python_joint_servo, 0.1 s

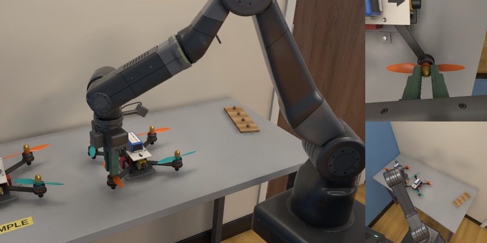R joints -58 41 81 0 58 -34, 392 415 77, 0 0 -100, -100 -3 0, 14. Torso joints 417. Camera -379 734 624, 74 -51 -45, -56 -83 3
arm.servo_j([-1.018, 0.721, 1.405, 0.002, 1.017, -0.586])
arm.gripper.move(0.014)
torso.move(0.417)

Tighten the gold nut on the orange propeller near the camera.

arm.servo_j([-1.017, 0.721, 1.405, 0.004, 1.017, -0.073])
arm.gripper.move(0.009)
